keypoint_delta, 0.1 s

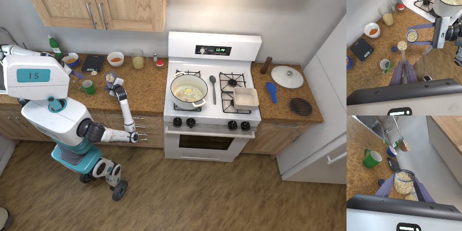R -434 1067 1040, -49 24 84, 49 -72 49, 65. L -584 978 954, 35 87 36, 72 0 -70, 13. Base. Camera 2216, 2 83 56, 100 -2 0

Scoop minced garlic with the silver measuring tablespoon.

R466500522516492516494493495 L507490516476511492495511475 B500500500
